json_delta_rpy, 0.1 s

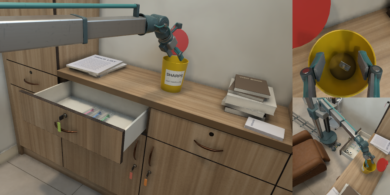R 1097 -361 355, 67 -23 -71, -33 -94 0, 60. Base. Camera 10 -698 653, 83 36 -43, 44 -89 11

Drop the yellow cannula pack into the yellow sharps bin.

{"arm": {"position": {"x": -1.0, "y": 0.5, "z": 2.4}}}
